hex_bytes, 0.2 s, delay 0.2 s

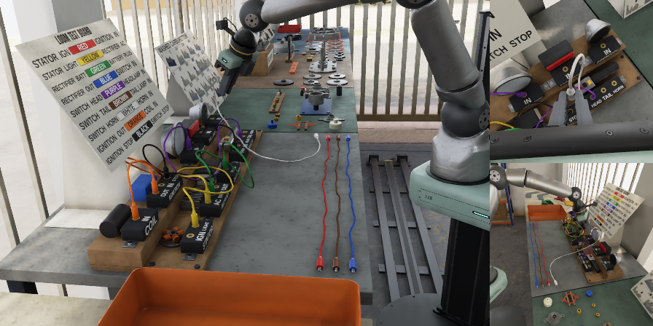R -70 326 1294, -39 87 31, 61 0 79, 10. Base. Camera 527, -2 39 92, 100 5 0

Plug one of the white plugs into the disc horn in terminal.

91998897388C8BC72EFED800800800
